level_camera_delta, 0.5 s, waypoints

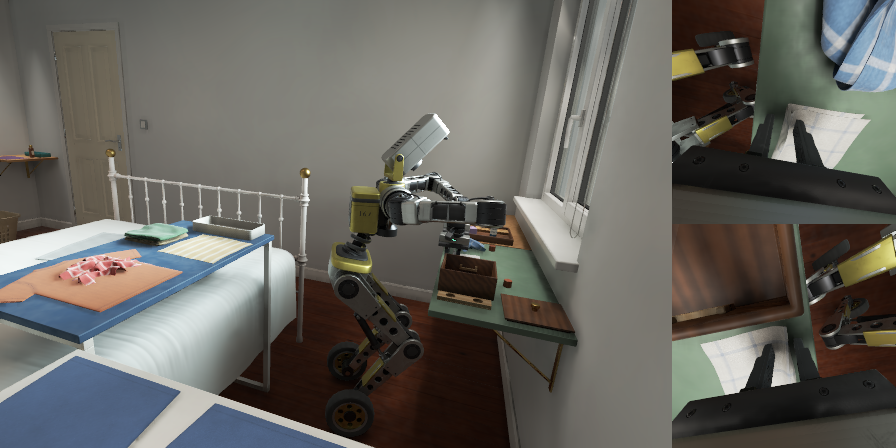R 484 507 1387, 0 100 0, -94 0 33, 28. L 549 505 1568, -7 98 -19, 94 0 -33, 28. Base. Camera 1287, 1 26 97, 100 -6 0

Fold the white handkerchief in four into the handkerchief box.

R501457518500480501500 L498449533500500500506 B500500500
